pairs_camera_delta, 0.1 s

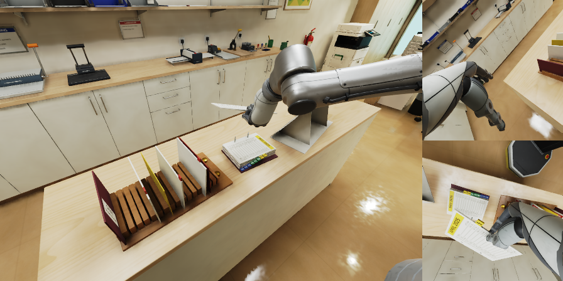R 132 -103 603, -25 -25 93, -11 97 23, 0, tips 18 44 133, 18 57 135, 7 49 68, -11 46 60. L -574 67 253, 0 79 62, 25 60 -76, 104, tips 9 10 133, 25 -112 135, 6 -113 135, -11 -113 131. Base. Head -14 38. Camera 588, 0 -79 -62

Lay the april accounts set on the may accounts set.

R: position x=+49 y=+22 z=+43 rotation rx=+10.7 ry=-4.3 rz=-6.2 thumb thumb_x=+4 thumb_y=+39 thumb_z=-22 index index_x=+9 index_y=-41 index_z=-27 middle middle_x=+0 middle_y=-1 middle_z=+0 ring ring_x=+0 ring_y=+0 ring_z=+0 | L: position x=+0 y=+0 z=+0 rotation rx=-0.1 ry=-0.1 rz=+0.1 | base forward=+0 left=+0 turn_left=+0.0
